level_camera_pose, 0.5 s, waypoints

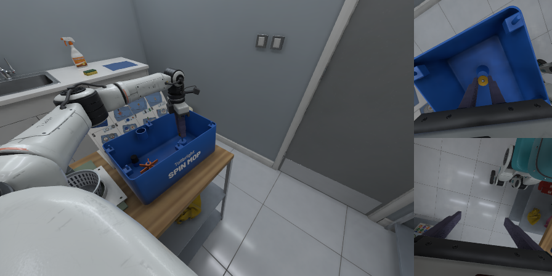R 378 247 -64, 0 100 0, -83 0 56, 128. L -122 445 567, 0 100 -1, 50 0 -87, 29. Base. Head 34 40. Camera 569, 0 64 76, 100 0 0
R595562234500600500417500556128 L470611392500600499550500413029 B500500500 E500500

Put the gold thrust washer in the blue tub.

L470615392500600500550500413024
